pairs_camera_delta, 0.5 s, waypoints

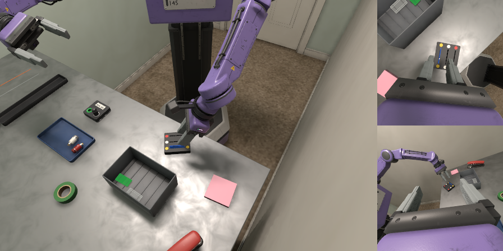R -364 -210 604, 91 41 -6, -41 85 -32, 94. L -18 34 705, -43 57 70, -6 -79 61, 33. Camera 1443, -4 -61 -80

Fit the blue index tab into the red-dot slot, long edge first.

R: position x=+0 y=+0 z=+0 | L: position x=-20 y=+29 z=+34 grip=-13
